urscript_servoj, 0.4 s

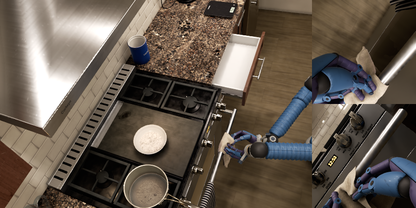R joints 28 6 -31 66 93 54 19, 931 -151 734, 96 18 20, 18 -98 0, 0, tips 14 37 143, 24 47 143, 6 47 143, -10 42 138. L joints 57 1 -38 48 54 -66 146, 995 -117 773, 48 -83 -29, 21 -21 95, 0, tips 13 -43 142, 23 -43 142, 6 -49 143, -10 -42 138. Torso joints 367. Camera 1418 565 2310, -9 -61 -79, -92 36 -17
servoj([0.4874, 0.1047, -0.5426, 1.1463, 1.6263, 0.9388, 0.3326]) # right
rq_move(255) # right
set_thumb([0.014, 0.037, 0.143]) # right
set_index([0.024, 0.047, 0.143]) # right
set_middle([0.006, 0.047, 0.143]) # right
set_ring([-0.010, 0.042, 0.138]) # right
servoj([0.9910, 0.0111, -0.6715, 0.8302, 0.9467, -1.1477, 2.5461]) # left
rq_move(255) # left
set_thumb([0.013, -0.043, 0.142]) # left
set_index([0.023, -0.043, 0.142]) # left
set_middle([0.006, -0.049, 0.143]) # left
set_ring([-0.010, -0.042, 0.138]) # left
set_torso([0.367])

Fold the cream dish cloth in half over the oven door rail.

rq_move(254) # right
set_thumb([0.016, 0.058, 0.141]) # right
set_index([0.021, 0.036, 0.137]) # right
set_middle([0.005, 0.039, 0.139]) # right
set_ring([-0.010, 0.041, 0.138]) # right
servoj([0.9918, 0.0101, -0.6714, 0.8278, 0.9472, -1.1473, 2.5449]) # left
set_thumb([0.017, -0.059, 0.139]) # left
set_index([0.020, -0.035, 0.138]) # left
set_middle([0.006, -0.042, 0.140]) # left
